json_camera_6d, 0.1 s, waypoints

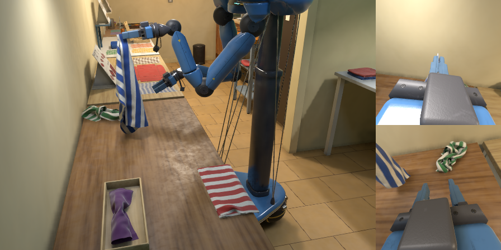R -187 -209 1815, -84 55 -3, -29 -40 87, 50. L -284 -404 1412, -97 20 -13, -20 -41 89, 3. Base. Camera 1540, -2 -91 -42
{"right": {"position": [-0.187, -0.209, 1.815], "rotation": [-0.468, -0.735, -0.491, -0.288, -0.398, 0.871], "gripper": 0.050}, "left": {"position": [-0.284, -0.404, 1.412], "rotation": [-0.121, -0.889, -0.441, -0.202, -0.413, 0.888], "gripper": 0.003}, "base": [0.000, 0.000, 0.000]}

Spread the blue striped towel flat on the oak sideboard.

{"right": {"position": [-0.187, -0.208, 1.815], "rotation": [-0.468, -0.735, -0.491, -0.288, -0.398, 0.871], "gripper": 0.050}, "left": {"position": [-0.285, -0.404, 1.412], "rotation": [-0.121, -0.890, -0.439, -0.201, -0.412, 0.889], "gripper": 0.000}, "base": [0.000, 0.000, 0.000]}
